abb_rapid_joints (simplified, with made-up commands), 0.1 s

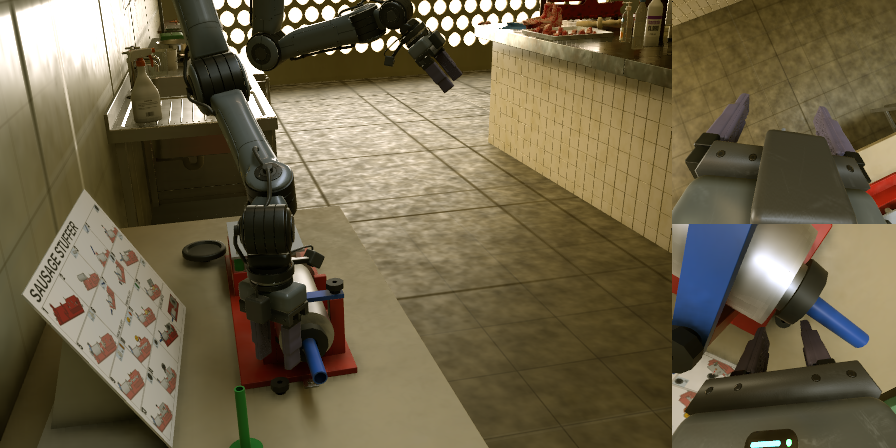R joints 17 8 52 53 23 -68 32, 350 -572 70, 0 0 -100, 97 -26 0, 46. L joints -15 7 0 125 -2 -70 3, 466 275 347, 64 6 -77, -3 -99 -10, 94. Torso joints 726. Base. Camera 748 -1402 643, -31 88 -37, 95 32 -4
T_ROB_R: MoveAbsJ [17.0,7.8,51.7,52.6,22.6,-67.5,32.2], v10, fine, tool0;
T_ROB_R: g_MoveTo 45.5;
T_ROB_L: MoveAbsJ [-15.0,6.7,0.3,124.8,-2.5,-70.0,2.5], v10, fine, tool0;
T_ROB_L: g_MoveTo 94.0;
Set_torso [725.8];
Set_base [0.0,0.0,0.0];

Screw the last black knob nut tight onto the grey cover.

T_ROB_R: MoveAbsJ [18.0,8.7,52.7,48.6,21.3,-64.7,32.8], v200, fine, tool0;
